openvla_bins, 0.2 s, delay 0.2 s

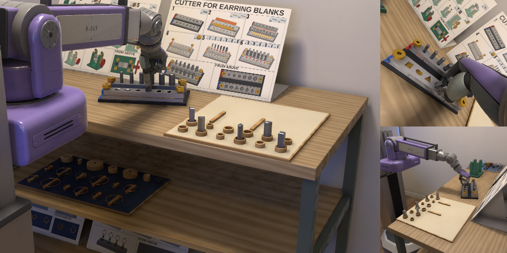R -125 -134 1860, -1 95 32, 8 -32 94, 0, tips 16 36 122, 16 66 123, 7 32 73, -8 29 67, -17 31 59. Base. Camera 626, 1 -93 -37

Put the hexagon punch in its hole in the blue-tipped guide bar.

128 128 128 128 128 128 13 128 126 128 128 129 128 128 128 129 128 128 129 128 128 129 128 128 128
